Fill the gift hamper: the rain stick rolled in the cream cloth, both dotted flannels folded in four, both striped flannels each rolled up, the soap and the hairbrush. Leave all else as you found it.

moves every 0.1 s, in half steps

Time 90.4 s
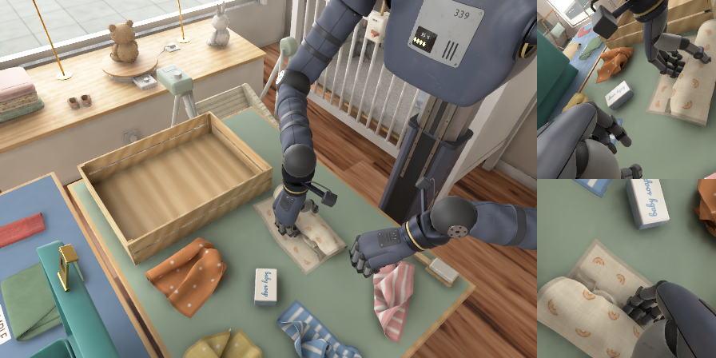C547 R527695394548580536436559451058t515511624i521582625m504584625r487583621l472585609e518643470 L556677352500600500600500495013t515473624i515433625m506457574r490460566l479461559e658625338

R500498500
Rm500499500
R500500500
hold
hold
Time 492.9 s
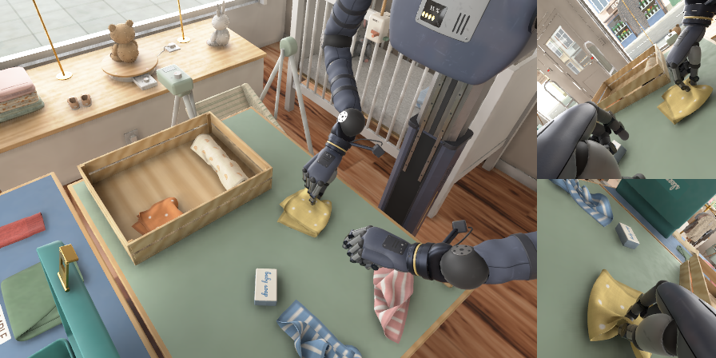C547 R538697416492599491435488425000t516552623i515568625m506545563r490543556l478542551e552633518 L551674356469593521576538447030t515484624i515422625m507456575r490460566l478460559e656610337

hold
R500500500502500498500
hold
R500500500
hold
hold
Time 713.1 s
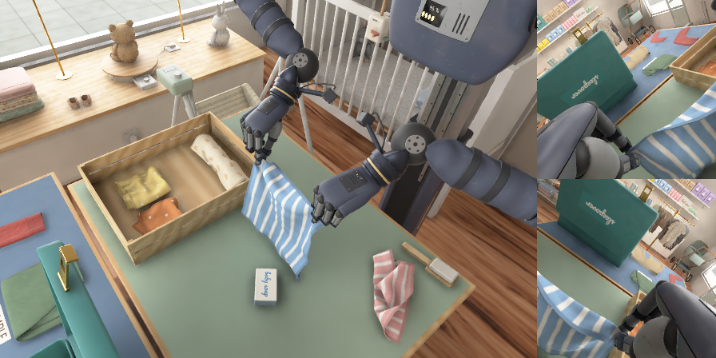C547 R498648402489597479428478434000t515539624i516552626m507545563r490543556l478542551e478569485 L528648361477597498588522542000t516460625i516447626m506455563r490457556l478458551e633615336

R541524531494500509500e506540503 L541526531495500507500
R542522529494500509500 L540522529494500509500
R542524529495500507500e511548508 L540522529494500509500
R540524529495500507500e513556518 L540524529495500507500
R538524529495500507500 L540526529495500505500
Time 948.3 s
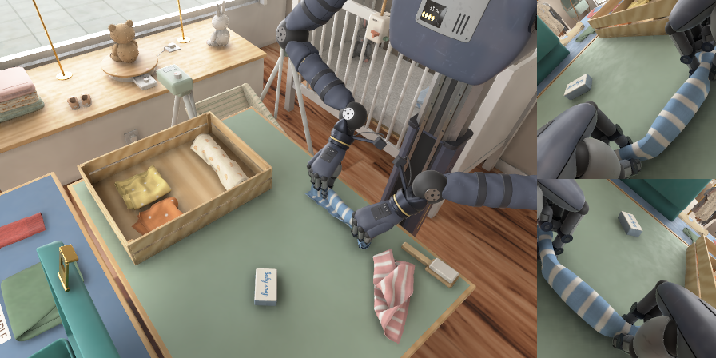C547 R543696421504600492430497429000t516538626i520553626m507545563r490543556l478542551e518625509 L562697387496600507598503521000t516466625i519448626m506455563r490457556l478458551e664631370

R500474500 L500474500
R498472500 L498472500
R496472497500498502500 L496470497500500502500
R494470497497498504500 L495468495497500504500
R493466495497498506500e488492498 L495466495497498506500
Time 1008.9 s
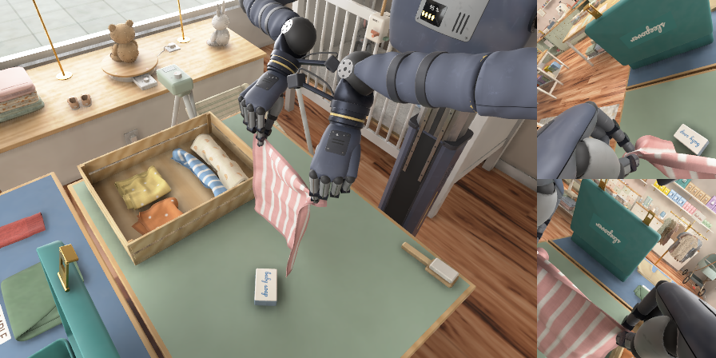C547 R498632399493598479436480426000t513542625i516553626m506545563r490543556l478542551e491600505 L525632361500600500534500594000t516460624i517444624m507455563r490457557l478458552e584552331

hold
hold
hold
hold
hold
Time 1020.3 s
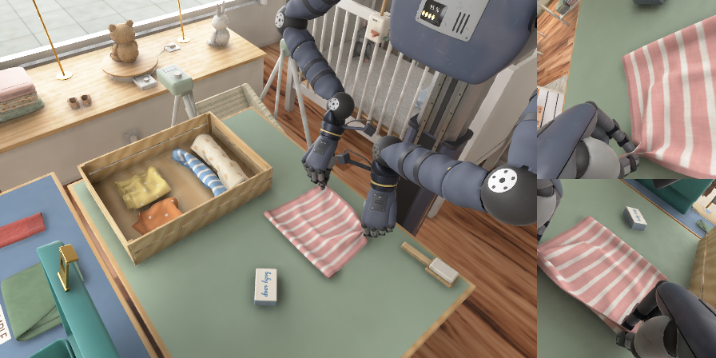C547 R542695427516599494435506425000t513542625i516553626m506545563r490543556l478542551e517620518 L569696389522596515531478592000t516460624i517445624m507455563r490457557l478458552e594605341

R507504505 L508506503e514512500
R509506506 L512506504e522518500
R509508506502500500500 L512506504e520516501
R511508506 L510506504e512510502
R509506508 L508506503e508506501
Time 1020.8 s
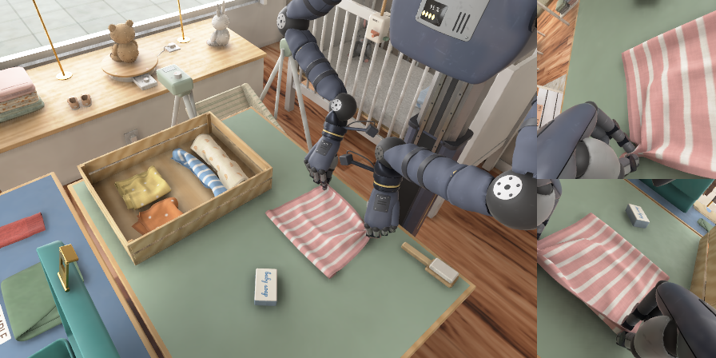C547 R544697428516599494434506425000t513542625i516553626m506545563r490543556l478542551e518621518 L571697390522596515531478592000t516460624i517445624m507455563r490457557l478458552e598609341

R505504505
L502502500
hold
hold
R502500502t503520492i504477490 L502498498i500505498
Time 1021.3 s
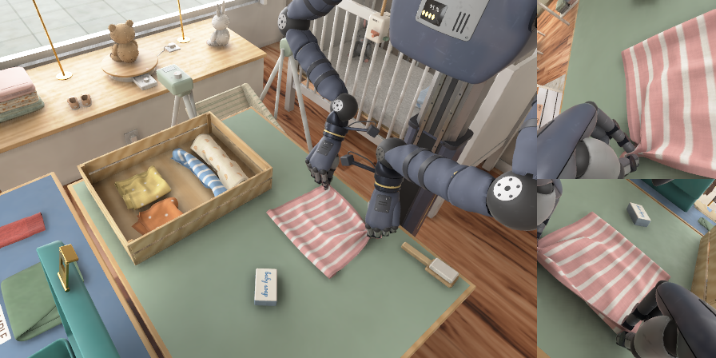C547 R545697429516599495434506425000t513542625i516553626m506545563r490543556l478542551e519621518 L572698390522596515531478592000t516460624i517445624m507455563r490457557l478458552e599609341

R504498503t503512495i503485494m500500502r500499502l500499501 L507498497t500498499i500502499m500500502r500500502l501501501
R505498505t502498498i500500498m500499506r500499504l501497503 L507498497t499506500i499495500m500503504r500503503l501502505
R506498503t501487499i498511499m500497509r500500506l501498507 L507500497t499511501i499491501m499501509r500501505l501502507
R506498503t501487500i497514500m500499509r500499504 L507500497t500511501i499491501r500501504
R506498503t501488500i498513500m500499504l500500504 L507500497t500507501m500499505l500501504
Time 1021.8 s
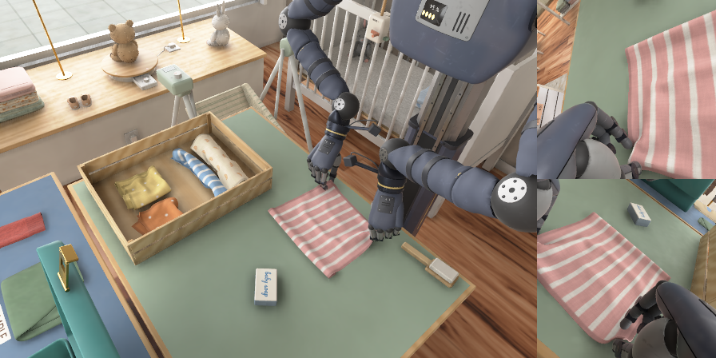C547 R546697430516599495434506425008t515530624i515564625m506543573r490541562l479539558e519621519 L574698389522596515531478592009t515471624i515436625m506457572r490459562l479461558e600609340

Rt500495500i499505500m500501502r500500502 Lm500500502r500500502l500500502
Rt500499500m500501501r500500502l500500502 Lm500500502r500500502l500500501
Ri500499500r500500502 Lr500500502
Rr500500502 Lr500500502
Rt500495500i500505500r500500502 L500498500t500503499i500496500
R504498503t500494500i500506500r500499501 L502496502t500506499i500493500
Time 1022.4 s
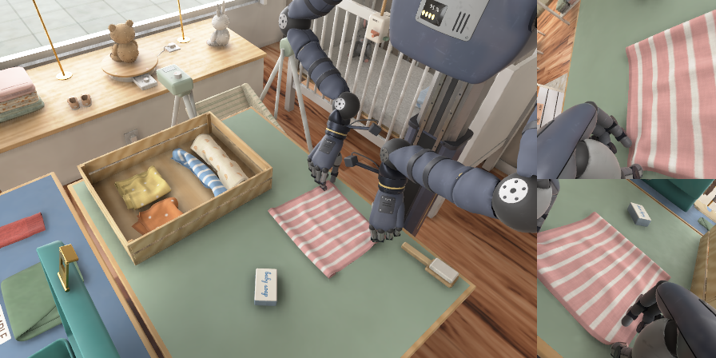C547 R546697430516599495434506425012t515528624i515566625m506544574r490541565l478539560e519621519 L574698389522596515531478592012t515473625i515434625m506457574r490459565l479461560e600609340

R508494503r500499501 L504492503t500506500
R509490506 L506488503
R509486506 L506486503
R505484505 L506482501
R504482501 L504480501
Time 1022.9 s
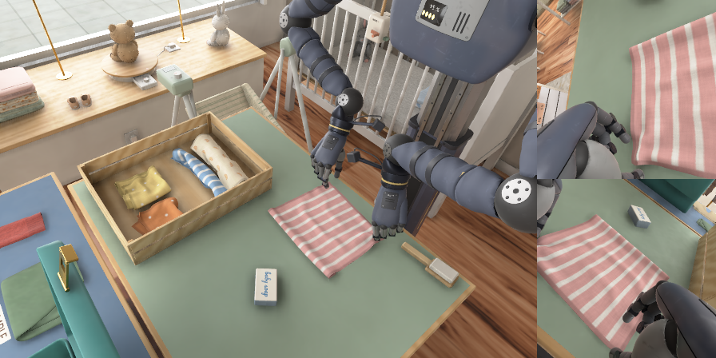C547 R548694431516599495434506425021t515522624i515572625m506544574r490540566l478539560e520620521 L575694390522596515531478592022t515479625i515428625m506457574r490459565l479461560e601608339

R498480498498502502500 L498478498499504506500
R493478495497504506500 L495476495496510513500e496486489
R487476490499506508500 L491474490492516521500e504488487
R484474485497508508500 L486474490491520527500e527500486
R477474482496508510500e496502489 L482476485493524529500e547506483
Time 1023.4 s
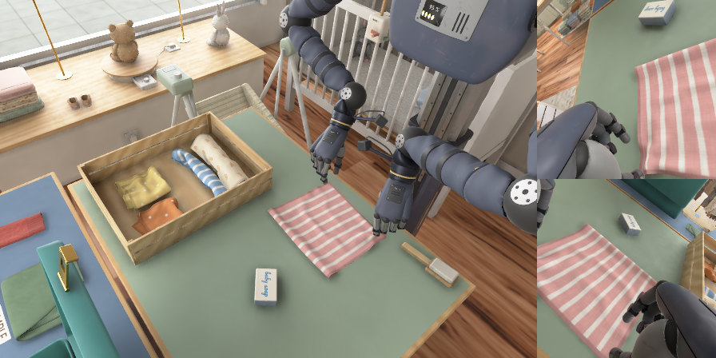C547 R546688429511599492431502428021t515522624i515572625m506544574r490540566l478539560e520620521 L573688388510599509543487589022t515479625i515428625m506457574r490459565l479461560e603606336

R475478482496508510500e494504487 L479480482493526529500e544502481
R473484479499508508500 L477486480496524524500e538494480
R471492479499508504500 L475492480499520516500e534490479
R469496477500508502500 L471496477502518511500e524482480
R465500476500508500500 L468500474503518507500
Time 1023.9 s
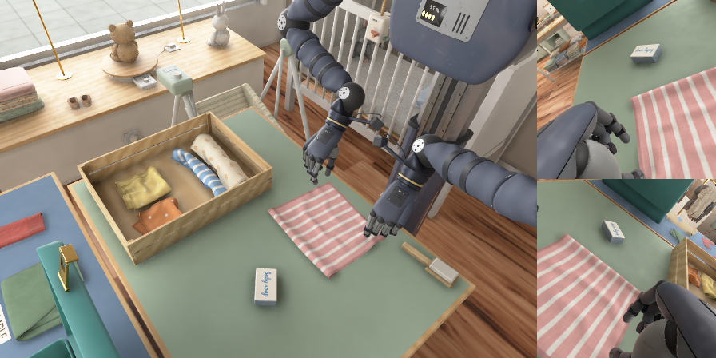C547 R538685424505599490426497433021t515522624i515572625m506544574r490540566l478539560e518622517 L566684382493600507562499578022t515479625i515428625m506457574r490459565l479461560e613604331

R462500473500506500500 L466502474503516505500
R458502471500506500500 L464502472503516505500
R455502466500506500500 L459502469503516505500
R453504464500506500500 L457502467504514503500
R450504461502506498500e481500466 L453504464504514503500e512484488
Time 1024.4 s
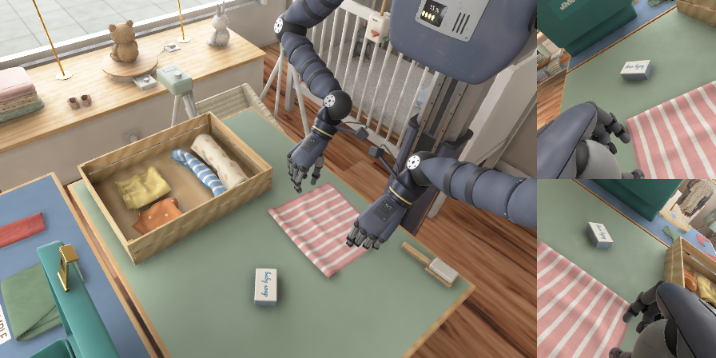C547 R527685415504599490422497437021t515522624i515572625m506544574r490540566l478539560e516623511 L555685375491599511573499569022t515479625i515428625m506457574r490459565l479461560e614597326

R448506461502506498500e478498464 L451506464504514503500e510486491
R448506461500504498500 L456510462504512503500e497484493
R453508466500504498500 L457508467502510502500
R460508473502504498500 L466508474502508502500
R473506481 L475504482502506502500
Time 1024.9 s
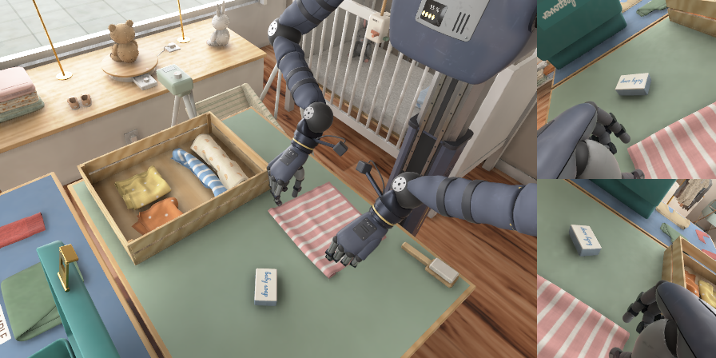C547 R515687407506599491420499440021t515522624i515572625m506544574r490540566l478539560e512623502 L545687366490599514579499561022t515479625i515428625m506457574r490459566l479461560e613594325

R486502490500502500500 L487502490
hold
hold
hold
hold
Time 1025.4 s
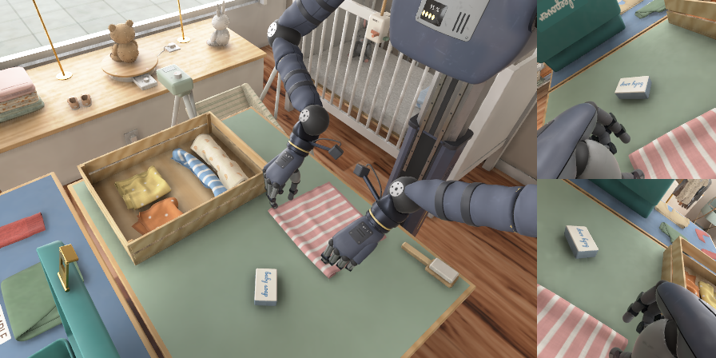C547 R513687405506599491419500441021t515522624i515572625m506544574r490540566l478539560e511623501 L542687365490598515581500559022t515479625i515428625m506457574r490459566l479461560e613593325

R498504500 L498506500
R498510500 L496510499
R498516500 L494516499500502500500
R496518501500502500500 L494518499
R494520501 L492520499500502500500
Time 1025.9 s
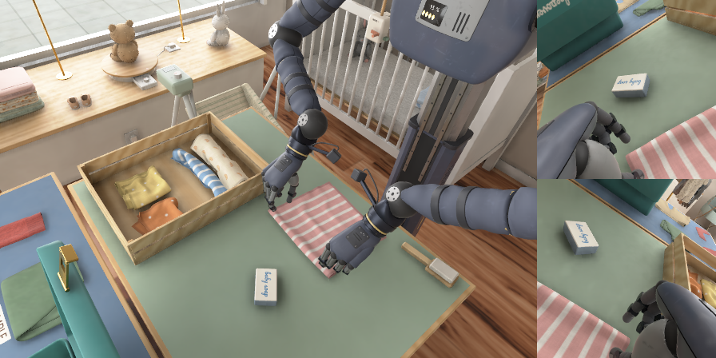C547 R512691405506599491419500442021t515522624i515572625m506544574r490540566l478539560e512624501 L541691364490598515581499559022t515479625i515428625m506457574r490459566l479461560e612595326

R496520499 L492520501e487508508
R498516500 L494516499
R498512500500502500500 L496512499500502500500
R498506500
hold
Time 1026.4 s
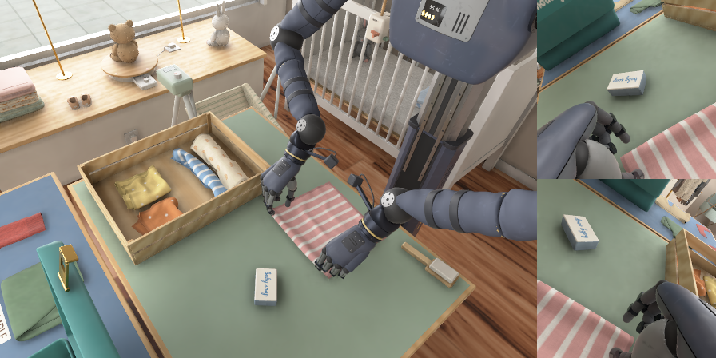C547 R511694404506599491418500443021t515522624i515572625m506544574r490540566l478539560e513625500 L540694364490598515582499558022t515479625i515428625m506457574r490459566l479461560e610597327

hold
R500502502 L500502500
R500506500 L500506500
R500512500 L500512500
R500514500 L500514500
R500514500 L500516500
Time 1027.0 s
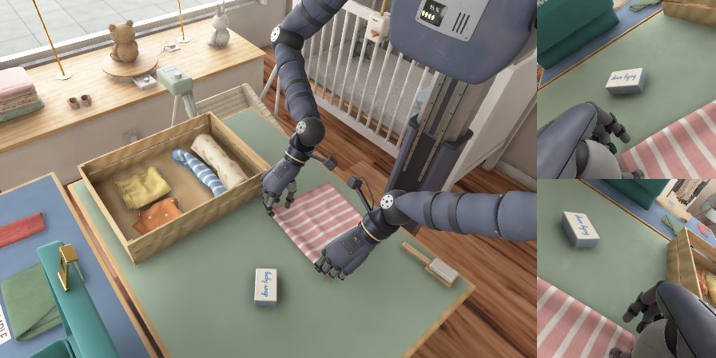C547 R511696405506599491418500443021t515522624i515572625m506544574r490540566l478539560e514625500 L540697364490598515582499558022t515479625i515428625m506457574r490459566l479461560e610598328

R500514500 L500514500
R502512500 L500512500
R502510500 L500508500
L500504500
hold
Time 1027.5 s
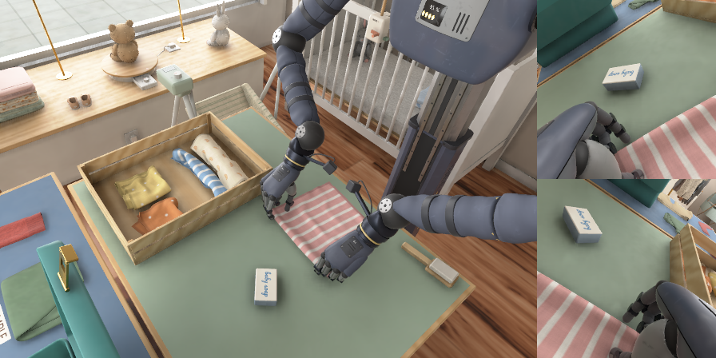C547 R511699405506599491418500443021t515522624i515572625m506544574r490540566l478539560e515626499 L540699364490598515582499558022t515479625i515428625m506457574r490459566l479461560e610600329

L500500500
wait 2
R500502500 L500502500
R500504500 L500504500
R500506500 L500504502
R500506498 L500506502
R500506498 L500508502
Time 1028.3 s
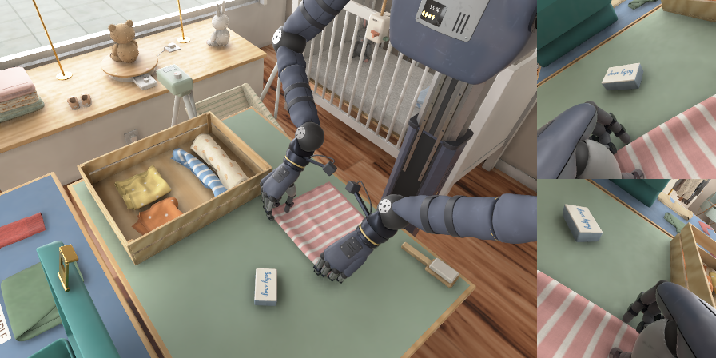C547 R511700404506599491418500443021t515522624i515572625m506544574r490540566l478539560e515627499 L539700364490598515582499558022t515479625i515428625m506457574r490459566l479461560e610601330

R500506500
hold
L500508500t501500500
R500508500t501499501
hold
Rt501499501
Lt501499500
R500508500500500500500 Li499500500
Rt502498500
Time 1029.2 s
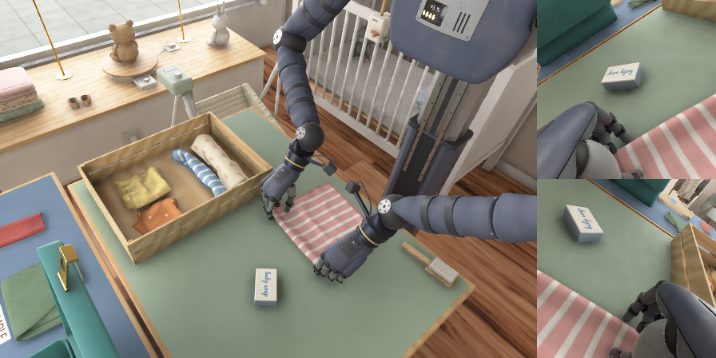C547 R511700404506599491418500442021t514522624i515572625m506544574r490540566l478539560e515627499 L540700364490598515582499558022t515479624i515428625m506457574r490459566l479461560e610601330

hold
Rt501505500i500496500 L500508500t501495500i500504500
R500508500t501504500
Rt501504500i500496500 Li500505500
Rt501505500i500496500 Lt500496500i500505500
Ri500496500 Lt500496500i500505500
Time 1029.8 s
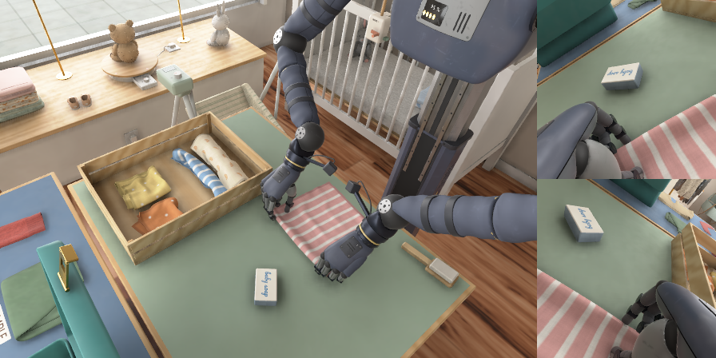C547 R511700404506599491418500442017t514524624i515567625m506544574r490540566l478539560e515627499 L540700364490598515582499558017t515476624i515431625m506457574r490459566l479461560e610601330

Ri500496500 Li500505500
Rt501505500i500496500 Lt499495500i500506500
Rt500506500i500496500 Li500506500
Ri500496500 Lt500495500i501507500
R498508502t500507499i500495500 Lt500495500i501507500
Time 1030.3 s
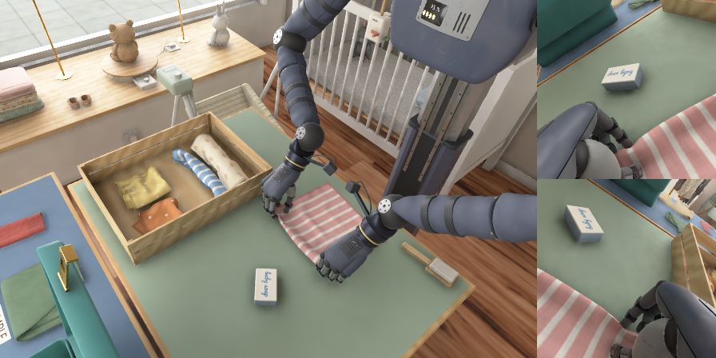C547 R511700404506599491418500442010t515527625i516561625m506544574r490540566l478539560e515627499 L539700364490598515582500558010t516472625i515438626m506457574r490459566l479461560e610601330

Rt500507499i500495500 Lt500495500i501508500
Rt500506500i501495500 Lt499495500i501508499
Rt500505500i501494500 Lt499494500i501509499
Rt500500499i501494500 Lt499494499i501509498
Rt500500499i501493499 Lt500494500
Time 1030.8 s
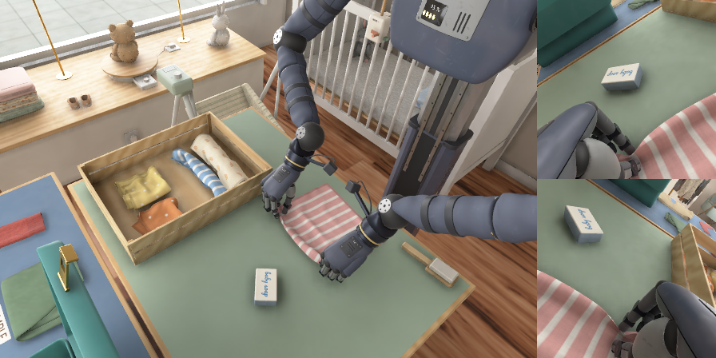C547 R511700404506599491418500442003t515532625i516556627m506544574r490540566l478539560e515627499 L540700365490598515582500558000t516465625i516447626m506457574r490459566l479461560e610601330

Ri501492498 L500508498t500499500
Rt500502500i501496499 Lt500494498i501506498m500500499
Rt500507499i501493498m500500499r500500499l500500499 Lt500489496i502511496m500500497r500500498l500500497
Rt501511497i502490496m500500497r500500497l501500497 Lt500486496i502514495r500500497
R498508500t501512497i502488496 L500508500t500487496m500500497l501500497
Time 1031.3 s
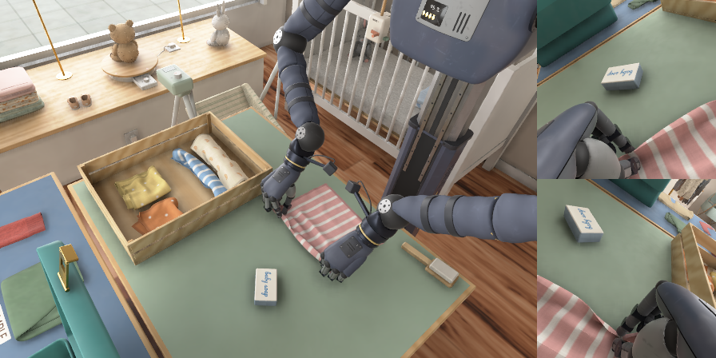C547 R511700404506599491418500443000t516533624i517549625m506544573r490540565l479539559e515627499 L539700364490598515582499558000t516464624i517448626m506457572r490459564l479461557e610601330

Rt500511497m500500497r500500497l501501497 L500510500m500500497r500500497l501499498
Rm500500497r500500497l501500497 Lm500500497r500500497l501499498
R498508502m500500497r500500497l500500498 Lm500500497l500500498
Rt500511497i501489495m500500497r500500497l500500498 L502508498m500500497r500500497l500500498
Rm500500497r500500497l500500498 Lm500500497l500500498
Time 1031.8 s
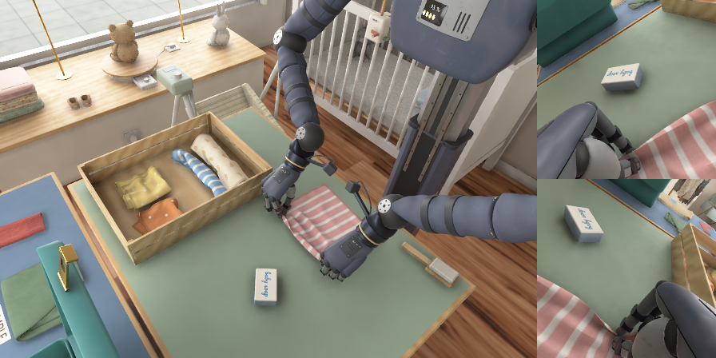C547 R511700404506599491418500443000t517534624i518549625m506544568r490540560l479540555e515627499 L539700364490598515582499558000t516464625i517449625m506456567r491459560l479460554e610601330

Rm500500497l500501498 Lm500500497r499499497l500499498
Rm500500497r500501498l500501498 L502510500m500500497l500499498
Rm500500497l500501498 Lm500499498
Rm500501498 Lr500499499l500499499
Rr499501499l500501499 Lm500499499
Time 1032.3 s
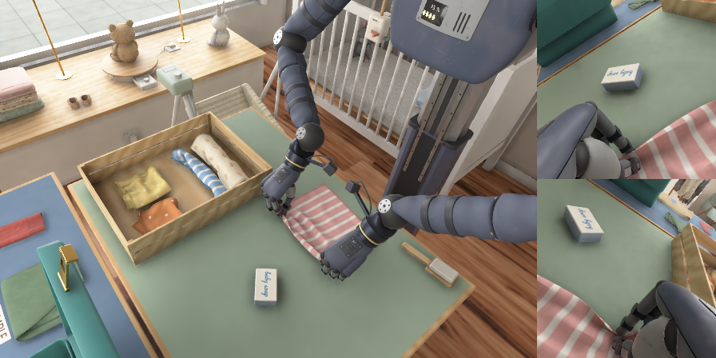C547 R511700404506599491418500442000t517535624i518549625m506545563r490541557l478542551e515627499 L539700364490598515582500558000t516464625i517449625m506455563r490458556l478458551e610601330

Rm500501499 Lr500499499
R498510502r500501499 Lr500499499
Rr500502499
R498508502
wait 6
R498506502t500513496i501486494 L502506498t501484495i503515494
R498502502 L502504500i503516494
R498496502i500485494 L502498500498500500500
R500488502502500500500t499514496 L502490500
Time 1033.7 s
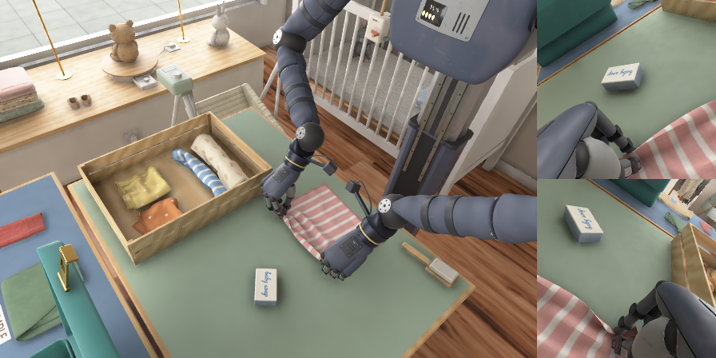C547 R511700404506599491418500443000t517535624i522548625m506545563r490543556l478542551e515627499 L540700365490598515582499558000t516464625i518449626m506455563r490457556l478458551e610601330

R500480502t499511497i497489495 L502480498
R500474502t500509498i498492497 L502474500t501483494
R502470500t501507498i500493497m500500501 L502472500
R500468498r500500501l501499501 L500468500
R498464498500500502500i501492497m500499502 L498464498498498502500e500478488
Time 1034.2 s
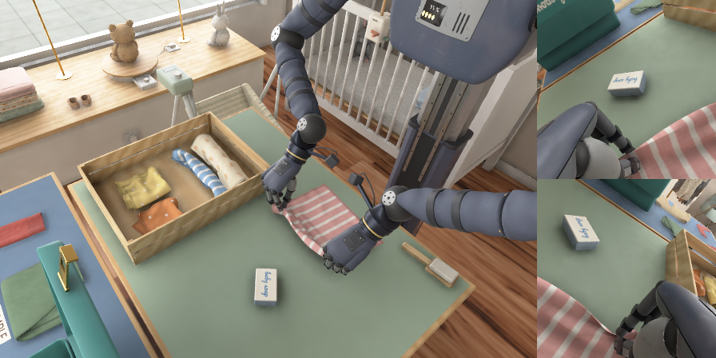C547 R511693405506599492418500442000t514536624i518549625m506545563r490543556l478542551e514625500 L540693364490598514582500558000t516464625i517449626m506455563r490457556l478458551e612597327

R498460500497500506500r500499501 L498460498497498506500e504480488
R496454499494500509500l500500501 L496454497494500509500e510482487
R496450497492500509500r500500501 L496450497494500511500e514482488
R495446495492502509500 L494446497494500511500e514482488
R493446493492502511500 L493446495494500511500e512480488
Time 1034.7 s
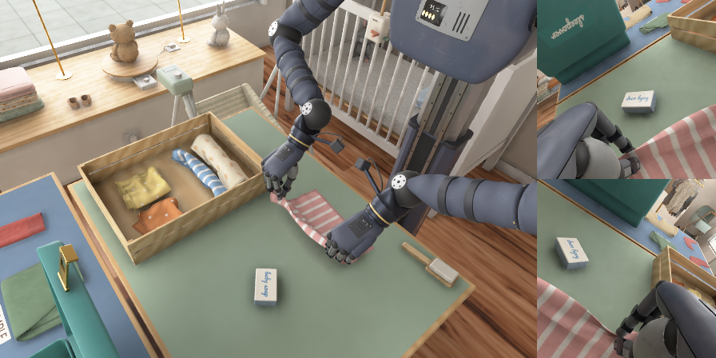C547 R510680404499599487418492443000t514535624i518548625m506544565r490542558l478541553e512623503 L539680363482598509581509558000t516464625i517449626m506455563r490457556l478458551e614592324

R491446492 L491446494497500508500
R489448492497500506500 L489448492497500506500
R487448492e481486493 L487450492
R486452490e478486488 L485450491500500500500
R482452487e478486486 L482450489
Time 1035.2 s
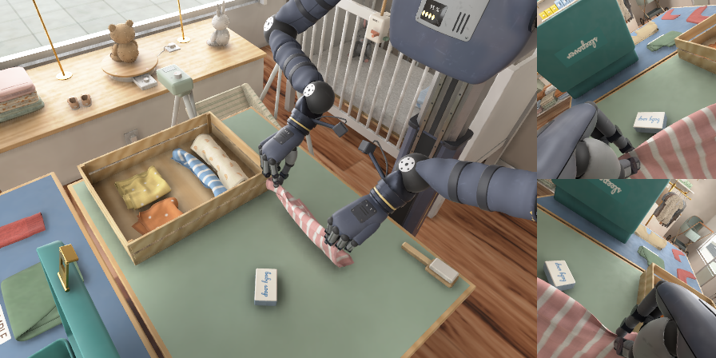C547 R507666401494599484418486444000t514535624i518548625m506544565r490542558l478541553e508620502 L536666361478597507580514558000t516464625i517449626m506455563r490457556l478458551e616585321

R480452487 L480452487
R478450484 L476450484e493462491
R476452484 L476452484e491462492
R478454484 L476456484e493468495
R478460484 L478460486e495470495
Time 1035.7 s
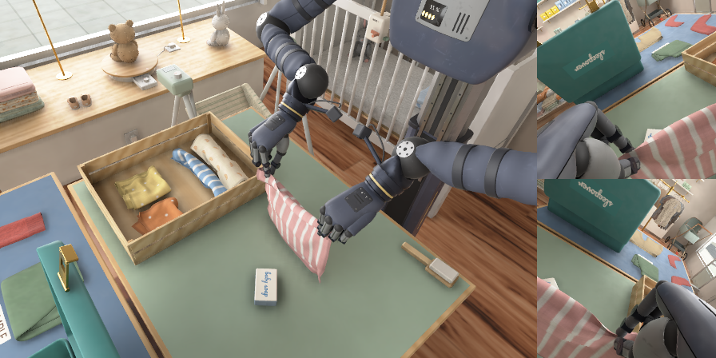C547 R501654397494599484418486444000t514535624i518548625m506544565r490542558l478541553e503617497 L530654357478597507580514558000t516464625i517449626m506455563r490457556l478458551e614576319

R482470487 L482468487e494476497
R487478492 L487478490e496482497
R493488495 L493488495
R498496498
hold
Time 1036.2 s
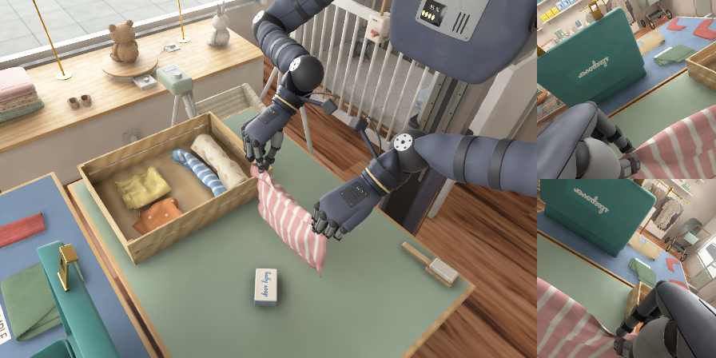C547 R498649395494599484418486444000t514535624i518548625m506544565r490542558l478541553e501615495 L527649355478597507580513558000t516464625i517449626m506455563r490457556l478458551e613572318

hold
hold
hold
hold
hold
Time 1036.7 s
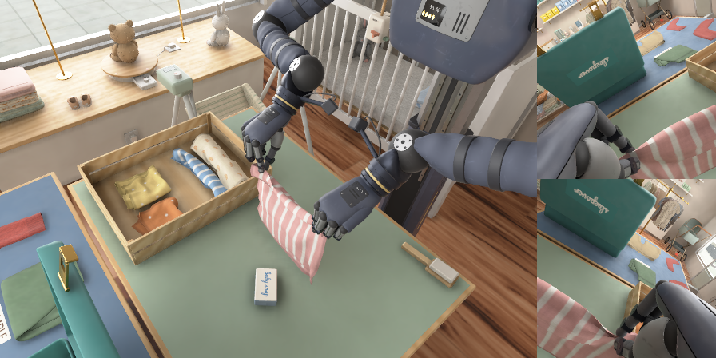C547 R498649395494599484418486444000t514535624i518548625m506544565r490542558l478541553e501615495 L527649355478597507580513558000t516464625i517449626m506455563r490457556l478458551e613572318

hold
hold
hold
hold
hold
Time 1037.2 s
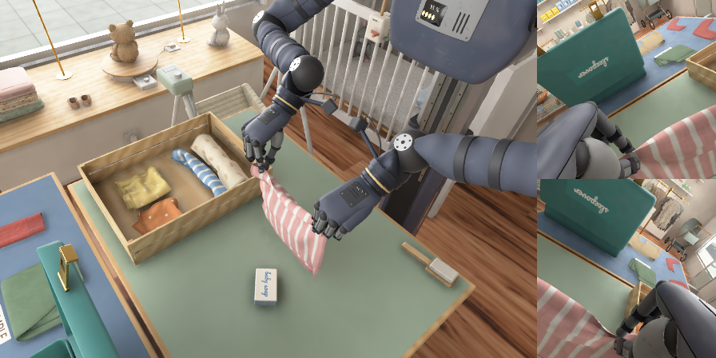C547 R498649395494599484418486444000t514535624i518548625m506544565r490542558l478541553e501615495 L527649355478597507580513558000t516464625i517449626m506455563r490457556l478458551e613572318

hold
hold
hold
hold
hold
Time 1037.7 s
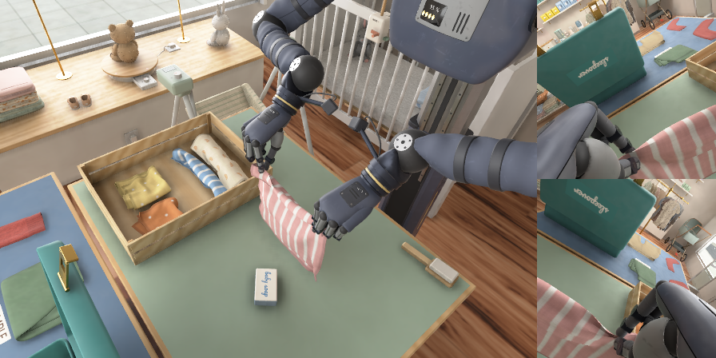C547 R498649395494599484418486444000t514535624i518548625m506544565r490542558l478541553e501615495 L527649355478597507580513558000t516464625i517449626m506455563r490457556l478458551e613572318

hold
hold
hold
hold
hold
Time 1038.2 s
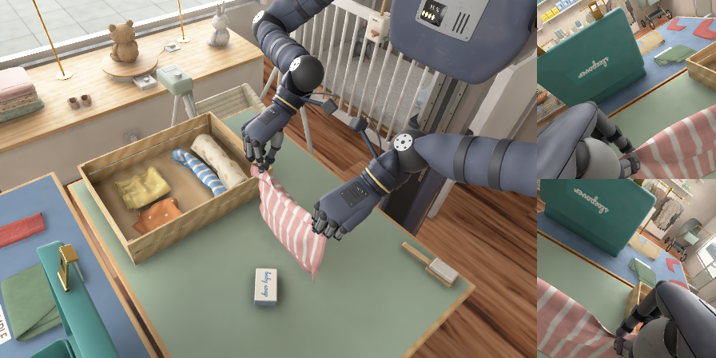C547 R498649395494599484418486444000t514535624i518548625m506544565r490542558l478541553e501615495 L527649355478597507580513558000t516464625i517449626m506455563r490457556l478458551e613572318

hold
hold
hold
hold
hold
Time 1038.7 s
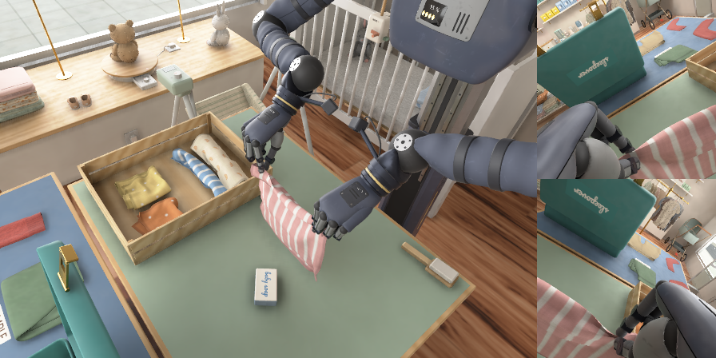C547 R498649395494599484418486444000t514535624i518548625m506544565r490542558l478541553e501615495 L527649355478597507580514558000t516464625i517449626m506455563r490457556l478458551e613572318

hold
hold
hold
hold
hold
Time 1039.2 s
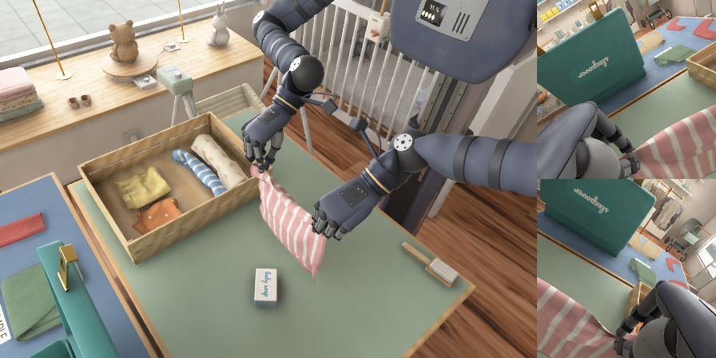C547 R498649395494599484418486444000t514535624i518548625m506544565r490542558l478541553e501615495 L527649355478597507580514558000t516464625i517449626m506455563r490457556l478458551e613572318

R502504500 L502506500
R502508500500500498500 L502512500
R506512503 L506518501502500498500
R508516503500502498500 L508522503
R511522506503502496500 L511526506502500498500
